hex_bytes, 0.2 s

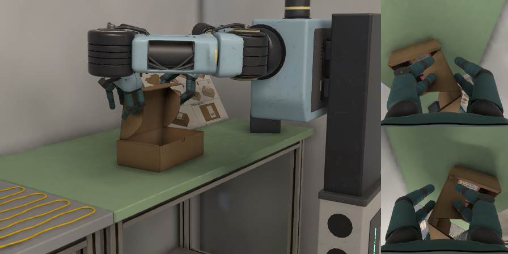R -58 244 1653, -47 88 -6, 83 42 -37, 36, tips 18 -26 131, 19 26 132, -19 26 131, -19 -26 131. L -187 244 1448, -17 88 45, -68 -43 59, 36, tips 19 26 131, 19 -26 131, -19 -26 131, -19 27 132. Base. Camera 417, 0 20 98, 100 0 0

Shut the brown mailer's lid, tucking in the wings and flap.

7FF8BD84B8E881C7BBAE980080080080080080080080080080080080080374384C71F821866AD6800800800800800800800800800800800800800800800
